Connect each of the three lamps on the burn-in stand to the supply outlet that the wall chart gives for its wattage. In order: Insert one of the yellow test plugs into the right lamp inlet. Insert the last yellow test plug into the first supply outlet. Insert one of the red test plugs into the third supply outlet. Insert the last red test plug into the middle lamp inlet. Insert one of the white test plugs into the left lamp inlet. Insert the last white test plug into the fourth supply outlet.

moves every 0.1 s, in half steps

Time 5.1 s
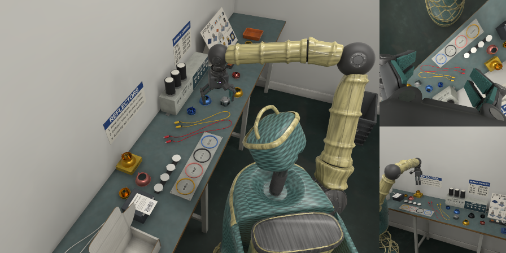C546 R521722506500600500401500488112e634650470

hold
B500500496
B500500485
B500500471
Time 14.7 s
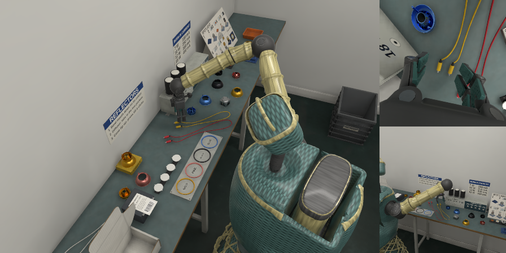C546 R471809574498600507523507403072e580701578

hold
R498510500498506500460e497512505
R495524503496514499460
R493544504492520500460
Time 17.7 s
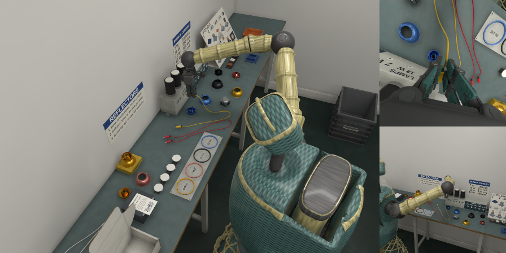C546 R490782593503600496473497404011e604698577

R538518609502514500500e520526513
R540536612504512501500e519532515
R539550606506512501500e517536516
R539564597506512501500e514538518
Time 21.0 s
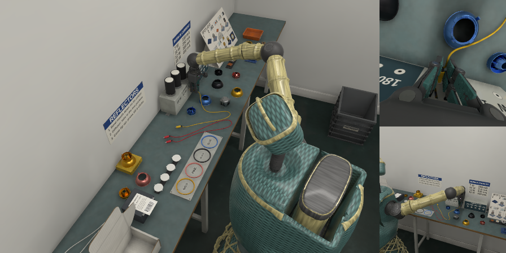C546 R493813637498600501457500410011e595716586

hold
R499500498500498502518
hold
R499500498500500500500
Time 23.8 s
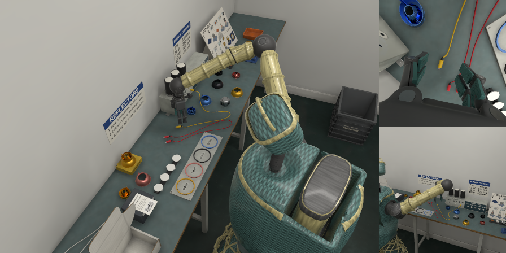C546 R472806567500600500527500404072e581702578

Re498504501
R500502500
hold
hold
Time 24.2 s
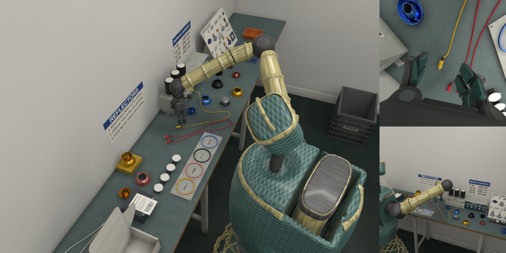C546 R471807567499600500527500404072e581702578

R500512500500500498466
R500528500
R500548500
R502558500e486524509
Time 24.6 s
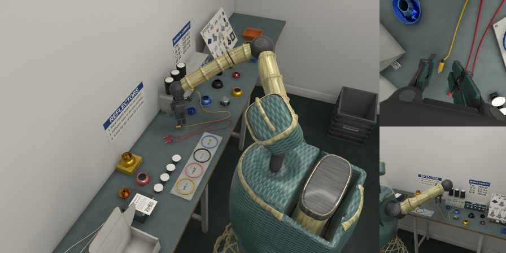C546 R471812567500600500527500404037e579704579

R502554500e487528511
R500544500
R500528498
R500516498
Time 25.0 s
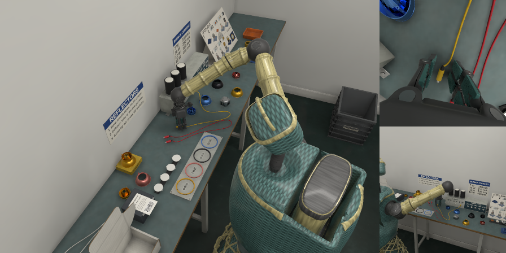C546 R472823567501600500527500404038e576708580

R500506500
hold
R500502500500500500490
R500502500500500500490
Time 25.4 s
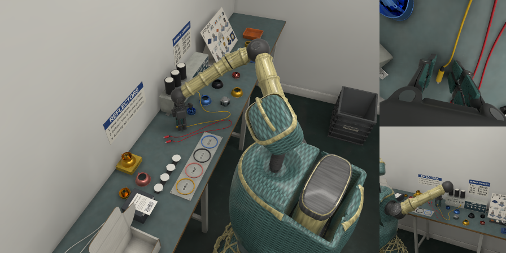C546 R472824567500600500527500404035e576708580

R500502500500500500490
R500502500500500500471
hold
hold
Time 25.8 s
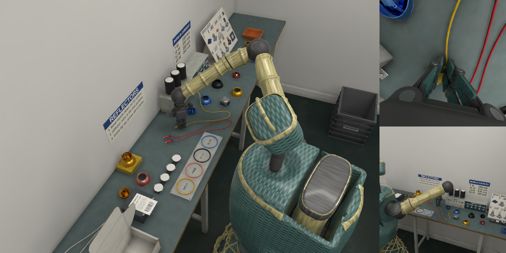C546 R472824567500600500527500404011e576709581

hold
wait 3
R500488500
R500470500500502498500
R498440500500506498500e516476491
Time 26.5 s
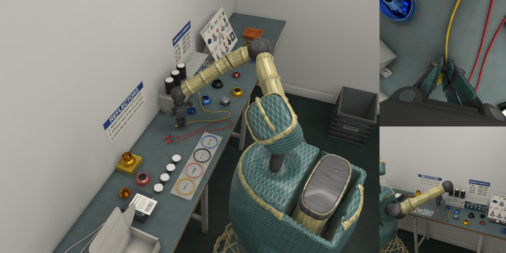C546 R472820567500600500526500403011e577707580

R498412501499510498500e525470489
R498388508497516497500e528462486
R499374514495522495500e527456482
R499372520495526495500e523456479
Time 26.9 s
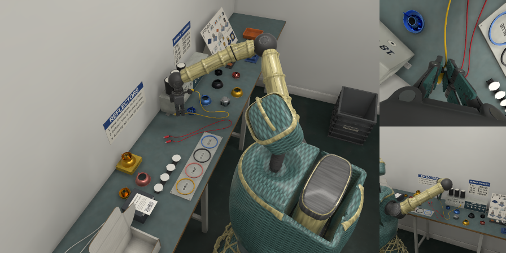C546 R472795569502600497512497401011e583699577

R500376529496528493500e518460477
R499388539497530493500e511466480
R501408548497528493500e508474485
R505434557499524496500e504484491
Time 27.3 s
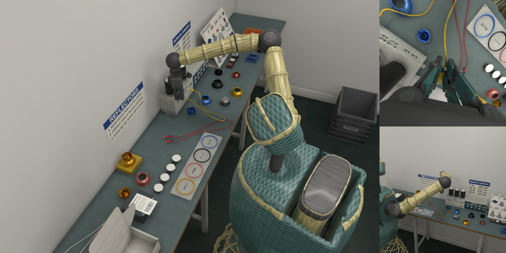C546 R472773578505600494492494401011e586692573

R507458567499520496500e505494497
R511480585500518498500e503508505
R516498600502518499500e504516511
R525514613502516499500e507524516
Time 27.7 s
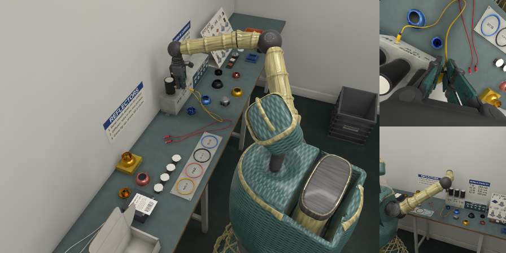C546 R475770597506600493478494403011e587693574

R532522618504514499500e510528517
R544528619504512501500e518532519
R556528614504512501500e528532519
R567532602506512501500e539532519
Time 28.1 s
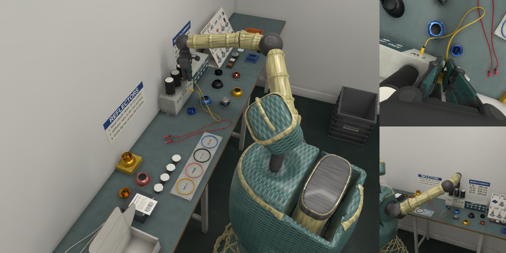C546 R485775622505600493469495405011e590700578

R575544591506510501500e547532519
R578560578506510501500e553536519
R578572570507510504500e556536517
R571582564507508504500e552542516
